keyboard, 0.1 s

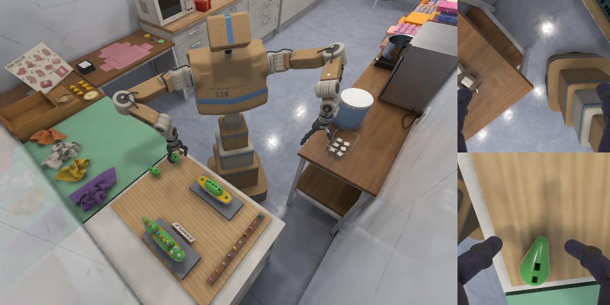R -362 1033 778, -1 100 1, -79 0 -61, 65, tips 0 -41 146, 0 41 146. L 389 874 738, 0 100 0, -98 0 -19, 126, tips 0 75 146, 0 -74 147. Base. Camera 1915, -5 79 61, 100 7 0

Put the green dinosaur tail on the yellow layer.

R> a1 L> a1 r1 B -7 -4 -2.0
